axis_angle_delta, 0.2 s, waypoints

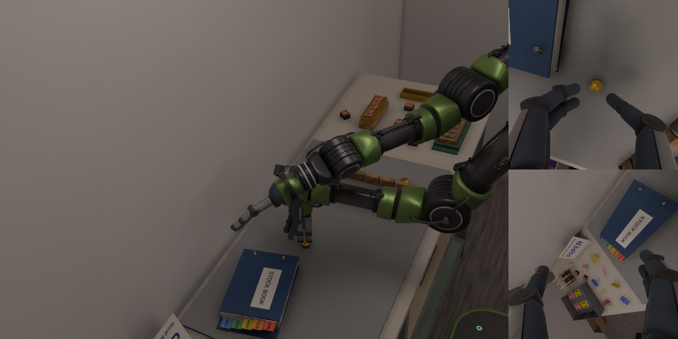R 606 469 299, 43 36 -83, -51 -66 -55, 126, tips 0 -75 145, 12 74 147, -12 74 146. L 621 240 70, -1 3 -100, 40 -92 -4, 37, tips 0 28 146, 12 -27 147, -12 -27 146. Base. Camera 97 1275 1243, 42 -65 -63, -88 -47 -10

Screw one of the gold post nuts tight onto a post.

right position: 0.0 0.0 0.0; thumb: 0.0 0.0 0.0; index: 0.0 0.0 0.0; middle: 0.0 0.0 0.0
left position: 0.2 -0.3 -2.2; rotation: -0.85 -0.53 0.00 0.7; gripper: 3.1; thumb: 0.0 -0.5 -0.1; index: 0.0 0.4 -0.1; middle: 0.0 0.3 -0.1
base: 0.0 0.0 0.0
